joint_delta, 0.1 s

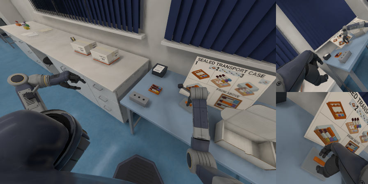R joints -1 34 -11 83 -16 -86 36, 596 -190 42, 1 -1 -100, 89 -46 1, 34, tips 15 22 124, 24 71 125, 6 71 125, -10 40 66, -22 39 60. L joints 87 51 -25 69 105 -111 -68, 363 491 206, 44 -45 -78, -54 56 -62, 23, tips 15 -20 124, 15 -73 125, 6 -43 74, -10 -41 66, -21 -39 60. Torso joints 587. Base. Head 20 48. Camera 107 29 596, 62 23 -75, 35 -94 0

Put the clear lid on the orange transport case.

R499498500499499503502499t500501500i500500500m500500500r500500501l500500500 L500500500500500500500501t500500500i499500500m500499500r500500500l501500500 B500500500
